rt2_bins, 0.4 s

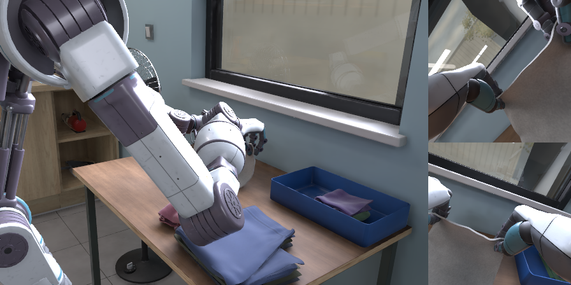R 731 49 144, 39 22 -89, 92 -14 37, 0, tips 21 44 154, 30 62 155, 5 61 155. L 769 244 146, 71 23 -66, -70 18 -69, 0, tips 20 -45 155, 30 -63 155, 6 -61 154. Base. Camera -205 -988 619, 56 77 -31, 81 -59 2

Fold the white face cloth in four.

0 146 124 118 128 128 128 255 128 128 128 128 128 128 128 128 128 146 124 118 128 128 128 255 128 128 128 128 128 128 128 128 128 128 128 128
